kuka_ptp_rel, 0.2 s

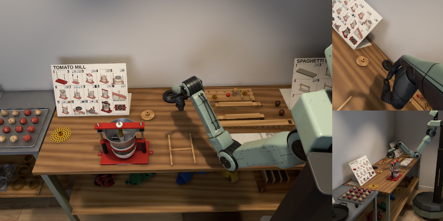R joints -43 29 105 -15 -99 18, 558 402 981, 1 0 -100, 95 32 1, 7, tips 22 37 129, 24 72 131, 8 54 79, -14 50 69. Torso joints 623. Base. Camera -423 375 1948, 70 7 -72, 8 -100 -2

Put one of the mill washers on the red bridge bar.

PTP_REL {A1 -4.57, A2 1.15, A3 1.53, A4 -1.77, A5 -3.28, A6 1.86}
GRIP(0.0)
